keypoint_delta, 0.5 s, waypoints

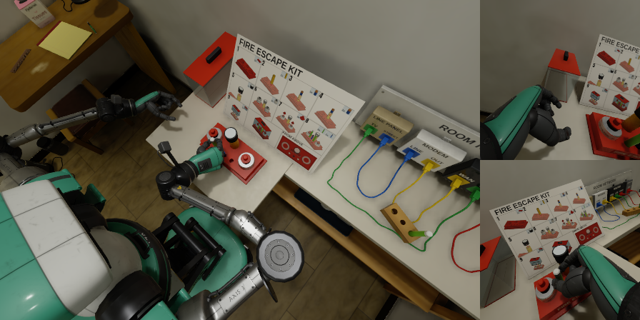R -173 639 293, -6 62 78, 100 -1 8, 2, tips 15 34 124, 16 57 126, 6 45 63, -10 43 56, -22 42 51. L -330 659 434, 75 61 -26, -33 1 -94, 28, tips 15 -17 124, 15 -76 125, 6 -43 74, -10 -40 66, -21 -39 59. Base. Camera 754, -12 94 33, 99 13 0

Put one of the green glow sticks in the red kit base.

R499517501507502499498502498t500509498i501491497m500500500r500500500l501499501 L500500500502500504499500496t500499500i500499500m500500501r500501500l500500499 B500499500
